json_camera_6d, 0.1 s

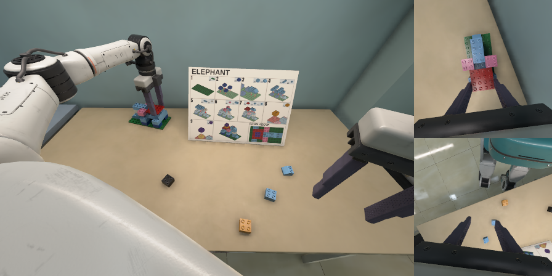R 244 112 267, 0 69 73, -87 -37 34, 70. L -231 -139 705, -1 69 73, 28 -70 66, 63. Base. Head 30 47. Camera 504, 0 -69 -73
{"right": {"position": [0.244, 0.112, 0.267], "rotation": [-0.501, 0.628, -0.595, -0.865, -0.366, 0.343], "gripper": 0.070}, "left": {"position": [-0.231, -0.139, 0.705], "rotation": [-0.960, -0.210, 0.186, 0.280, -0.695, 0.662], "gripper": 0.063}, "base": [0.000, 0.000, 0.000], "head": [0.524, 0.813]}

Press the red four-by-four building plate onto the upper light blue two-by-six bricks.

{"right": {"position": [0.244, 0.112, 0.267], "rotation": [-0.501, 0.629, -0.595, -0.865, -0.366, 0.343], "gripper": 0.070}, "left": {"position": [-0.232, -0.135, 0.709], "rotation": [-0.960, -0.210, 0.186, 0.280, -0.695, 0.662], "gripper": 0.053}, "base": [0.000, 0.000, 0.000], "head": [0.524, 0.813]}
